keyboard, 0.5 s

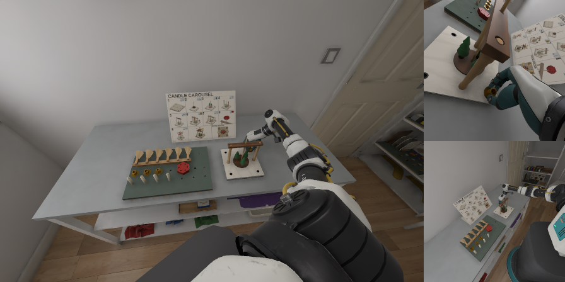R 239 647 566, -2 100 -1, -99 -2 13, 14, tips 15 31 124, 24 60 126, 6 61 125, -10 42 60, -21 41 54. Base. Head -36 45. Camera 683, 1 72 69, 100 -1 0

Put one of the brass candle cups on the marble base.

> r14 z17 thumb 0 -10 1 index 1 13 1 middle 0 10 0 ring 0 -2 3 little 0 -1 4
